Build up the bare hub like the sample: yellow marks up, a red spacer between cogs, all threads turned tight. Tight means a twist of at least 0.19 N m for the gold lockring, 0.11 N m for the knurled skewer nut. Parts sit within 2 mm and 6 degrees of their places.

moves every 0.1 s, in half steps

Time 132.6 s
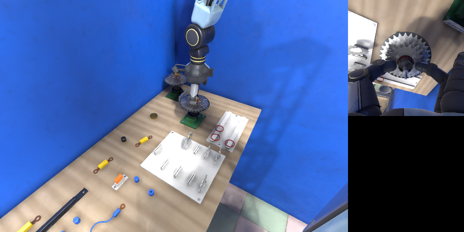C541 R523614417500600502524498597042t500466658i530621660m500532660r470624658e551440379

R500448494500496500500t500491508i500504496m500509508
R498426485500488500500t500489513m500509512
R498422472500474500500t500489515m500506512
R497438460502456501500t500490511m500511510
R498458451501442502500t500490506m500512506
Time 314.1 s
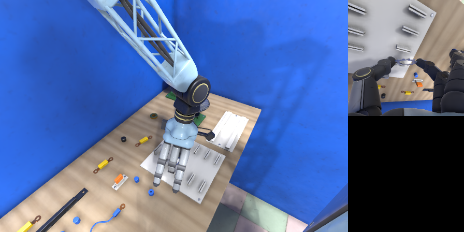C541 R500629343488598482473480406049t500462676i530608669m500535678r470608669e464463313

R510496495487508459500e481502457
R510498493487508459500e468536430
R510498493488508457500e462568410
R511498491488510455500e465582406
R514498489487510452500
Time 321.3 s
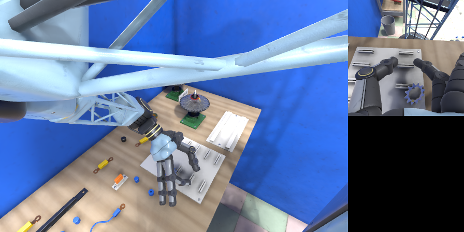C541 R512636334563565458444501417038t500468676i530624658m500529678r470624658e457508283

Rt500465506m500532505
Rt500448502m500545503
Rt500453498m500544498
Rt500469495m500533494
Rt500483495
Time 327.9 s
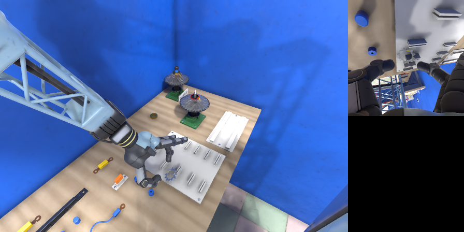C541 R490635337551586500547472584051t500462660i530624658m500536662r470624658e453476278

R508514500
R504506499500500500500
hold
hold
R506510502
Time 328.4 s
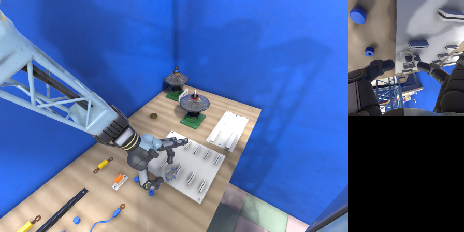C541 R491637337551586500545473585051t500462660i530624658m500536662r470624658e453477279

R514518502
R516522501501500502500
R514520502
R508512500
hold
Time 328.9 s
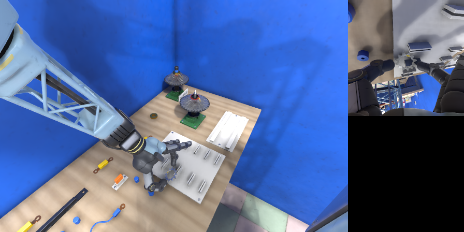C541 R494641338550586501545473585051t500462660i530624658m500536662r470624658e454481281

hold
hold
Rt500501498m500499499
R502502501t500502499i500499500m500497499r500499500
R504504501t500501499i500501499m500499499r500501499
R504506501i500502498r500502498
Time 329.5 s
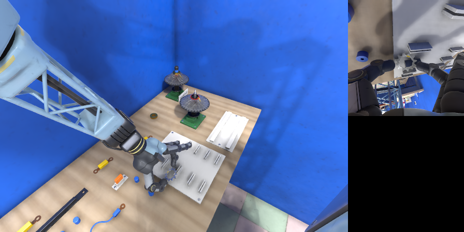C541 R495642338550586501545473585048t500463659i530621660m500534661r470621660e454481282

R504506501i500503497r500503497
Ri500504496m500501500r500504496
R504504501
hold
hold
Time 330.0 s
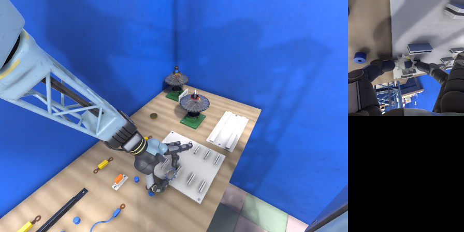C541 R495643338550586501545473585049t500463659i530622660m500535661r470621660e454482282

R501500498
hold
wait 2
Rt500503499i500503497m500497499r500503497
R502500501t500507499m500493499
Rt500510499m500490499
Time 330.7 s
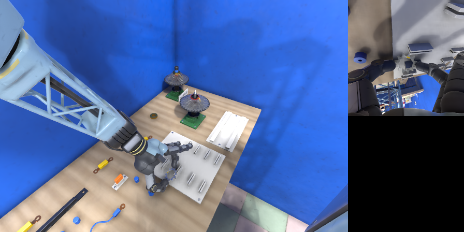C541 R495643338550587501545473585045t500465658i530621660m500533661r470621661e454482282

Rt500499500m500499500
Rt500499500i500501499m500497499r500501499
Rt500499499i500497502m500497498r500498502
Ri500495504m500498499r500495504
Rt500501500i500496503r500495504
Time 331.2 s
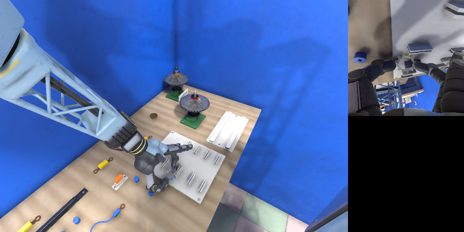C541 R495643338550586501545473585043t500465658i530614666m500531660r470617664e454482282

Ri500498501r500496503
Rr500496503
Ri500501499
hold
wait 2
R500500500
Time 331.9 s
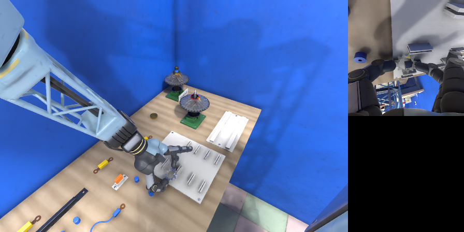C541 R495643338550586501545473585043t500465658i530607671m500532660r470612667e454482282

R498496499
R498492499r500499500
R498484501t500505499m500495499
R496480501r500498501
R496476501r500495503
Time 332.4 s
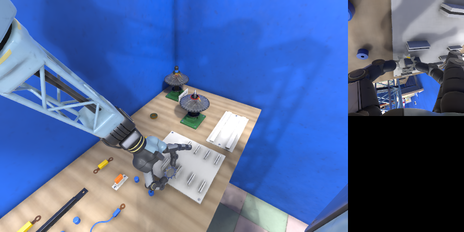C541 R494640338550587501545473585042t500466658i530607671m500532661r470610668e454479282

R498476499m500494498r500494504
R502484501
hold
R500500500
hold
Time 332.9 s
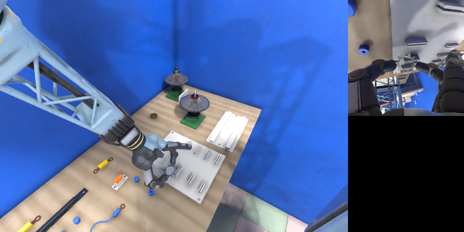C541 R494637338550586501545473585042t500466658i530607671m500532661r470605672e454476281

R500496500
R503482505
R504468514
R511456533505510506500
R521452550509524511500
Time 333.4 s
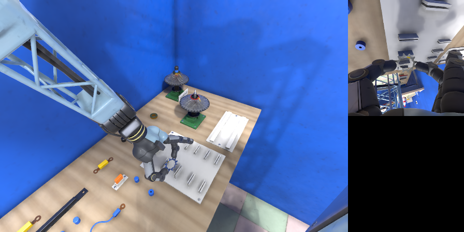C541 R496630342548588501550472582042t500466658i530607671m500532661r470604672e454471283

R523458557511536520500
R523468550511542526500
R521476544510546528500e552422622
R518480539508548529500e556434614
R516482536505550526500e560442607
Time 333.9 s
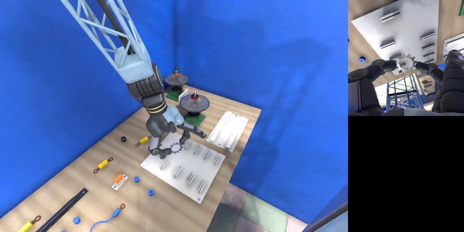C541 R500623354526597494583481553042t500466658i530607671m500532661r470604672e464453309

R516480538503550524500e560452599
R516482538502550521500e562460593
R516482538501552519500e564464588
R516482538501554517500e561468576
R517480541500554513500e553476561
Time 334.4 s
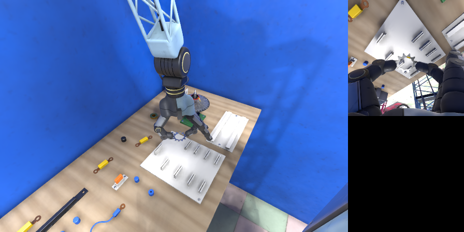C541 R504618364505599489600496509042t500466658i530607671m500532661r470604672e480443332

R517480541500554508500e539482543
R515480542501554504500
R515480542500554500500
R515480542501554498500
R515480540504554495500
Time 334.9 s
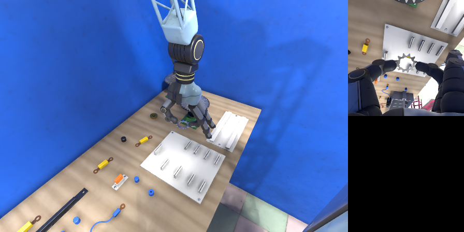C541 R508613375498599489592498461042t500466658i530607671m500532661r470604672e486440339

R515480540504554493500
R513480539505554491500
R513482539505554491500
R515482540505554491500
R515480542507552492500
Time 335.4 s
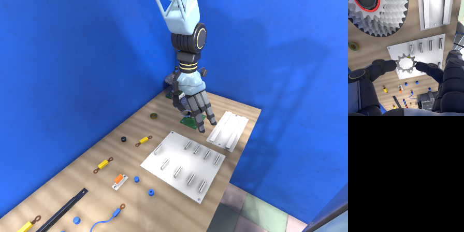C541 R512608385501600493562495422042t500466658i530607671m500532661r470604672e483441336

R513480541507552492500
R513480539507554492500
R515482540506556493500
R515480542507554496500
R515480542507554498500
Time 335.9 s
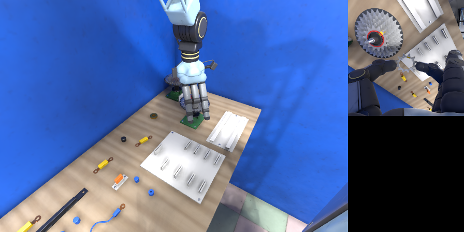C541 R515603396504600498518497402042t500466658i530607671m500532661r470604672e480444333

R515480540506554500500
R518480545504556501500
R520478554503554503500
R524484567503544505500
R527498572501534504500
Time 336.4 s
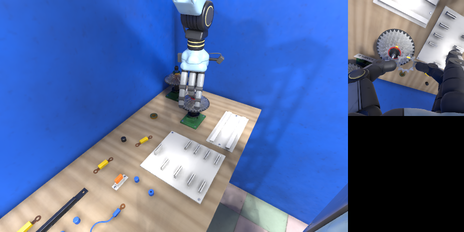C541 R520598410501600500473500404042t500466658i530607671m500532661r470604672e482446337

R522526559501520502500
R515550536
R504552514
R501538502
R500520500
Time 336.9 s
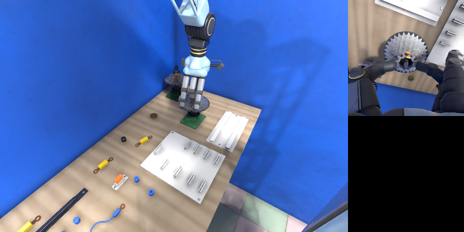C541 R523608417500600500467500405042t500466658i530607671m500532661r470604672e486456345

R500506500500500500500
hold
hold
R500502500
R500506500
R501508498
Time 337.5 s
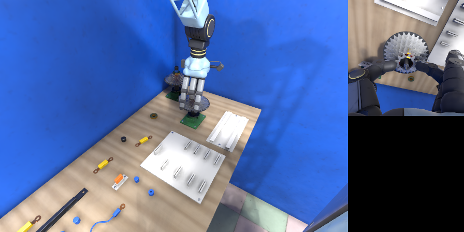C541 R523609417500600499467500405042t500466658i530607671m500532661r470604672e486457345

R501508498
hold
R500504500
hold
hold
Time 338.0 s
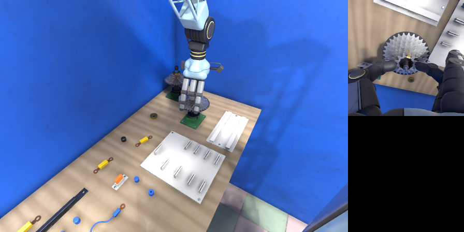C541 R523611417500600499467500405042t500466658i530607671m500532661r470604672e486458346

hold
R502500501
hold
hold
R501502498
R499502498
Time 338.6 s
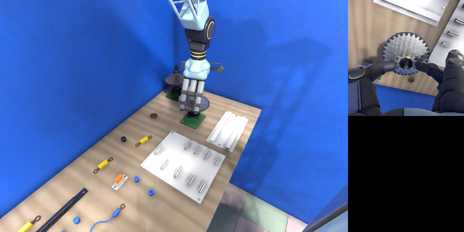C541 R523611417500600499467500405042t500466658i530607671m500532661r470604672e486458346

hold
hold
hold
R499502502
hold
R502502501
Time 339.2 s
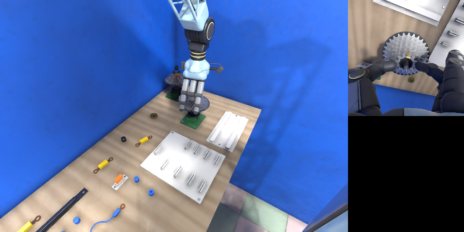C541 R523611417500600499467500405042t500466658i530607671m500532661r470604672e486459346

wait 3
Rt500502499i500502498m500497499
Rt500499500i500501500m500499500
Rm500501500
hold
Rt500498500i500501500m500502500
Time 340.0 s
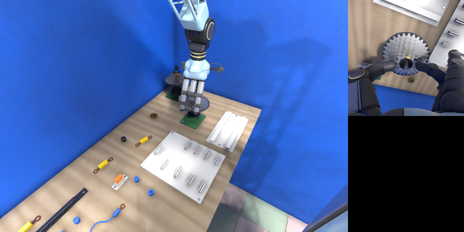C541 R523611417500600499467500405044t500465658i530607671m500533661r470604672e486459346

Rm500502500
Rt500497500r500501499
Rt500498500i500504497r500506496
Rt500499500i500511492r500513491
Ri500510493r500515489
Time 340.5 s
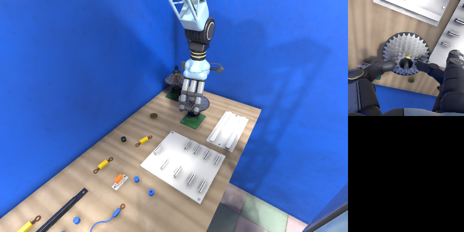C541 R523611417500600499467500405048t500463658i530609669m500534661r470610668e486459346

R500498500i500507495r500513490
Ri500509492m500500499r500508493
Rt500501499i500506495r500505496
hold
Ri500505496r500502499
